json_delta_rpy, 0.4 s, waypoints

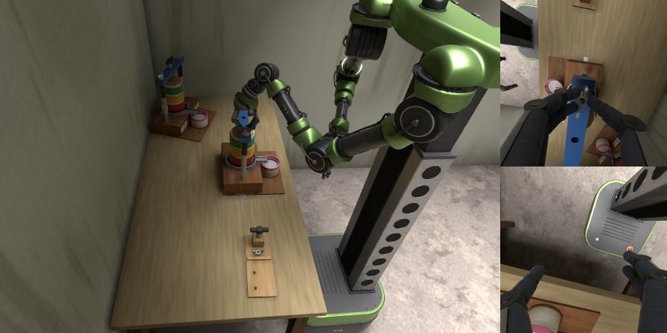R 121 -251 74, 0 0 -100, -38 93 0, 115, tips 0 -67 145, 12 65 147, -12 65 147. L 482 -186 356, -3 0 -100, 100 4 -3, 10, tips 0 13 145, 12 -13 147, -12 -13 147. Base. Camera 612 874 1135, -11 -73 -68, -99 10 6

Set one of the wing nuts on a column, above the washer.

{"right": {"position": {"x": -0.1, "y": 0.0, "z": 0.0}, "thumb": {"thumb_x": 0.0, "thumb_y": 0.2, "thumb_z": 0.0}, "index": {"index_x": 0.0, "index_y": 0.3, "index_z": -0.1}, "middle": {"middle_x": 0.0, "middle_y": 0.4, "middle_z": -0.1}}, "left": {"position": {"x": 0.2, "y": -0.1, "z": -8.3}, "grip": 0.00, "thumb": {"thumb_x": 0.0, "thumb_y": -8.5, "thumb_z": -3.2}, "index": {"index_x": 0.0, "index_y": 9.5, "index_z": -3.7}, "middle": {"middle_x": 0.0, "middle_y": 8.5, "middle_z": -3.0}}, "base": {"forward": -0.1, "left": 0.1, "turn_left": 0.0}}
